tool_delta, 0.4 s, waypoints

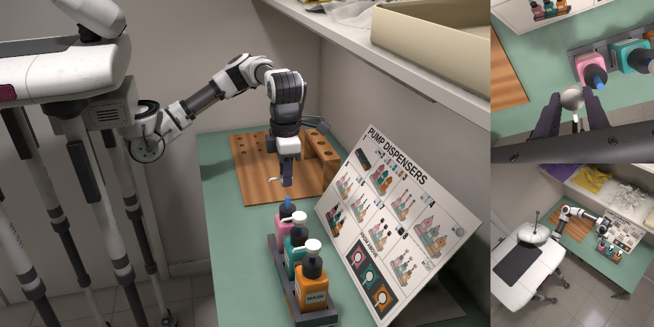R 67 489 741, 0 100 0, 9 0 -100, 30. Base. Camera 703, -3 52 86, 100 6 0

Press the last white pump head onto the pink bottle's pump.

R496533491500500482490 B500500500
